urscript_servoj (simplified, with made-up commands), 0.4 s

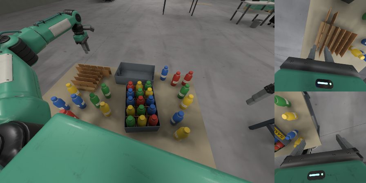R joints 136 75 -118 122 -71 99 -134, 432 -383 298, 0 0 -100, 0 -100 0, 110. L joints 101 58 -98 56 94 -94 -76, 667 612 225, 0 -1 -100, -96 -28 0, 29. Torso joints 585. Base. Head 18 51. Camera 126 24 589, 59 19 -78, 31 -95 0
right: servoj([2.3801, 1.3089, -2.0574, 2.1331, -1.2457, 1.7195, -2.3429])
right: rq_move(0)
left: servoj([1.7628, 1.0124, -1.7078, 0.9780, 1.6460, -1.6458, -1.3242])
left: rq_move(189)
set_torso([0.585])
set_base([0.000, 0.000, 0.0000])
set_head([0.3157, 0.8976])

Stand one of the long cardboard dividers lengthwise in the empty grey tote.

right: servoj([2.3819, 1.3087, -2.0562, 2.1326, -1.2438, 1.7219, -2.3426])
left: servoj([1.6500, 1.0282, -1.7322, 0.9990, 1.6597, -1.5065, -1.4624])
set_torso([0.583])
set_head([0.3129, 0.8977])
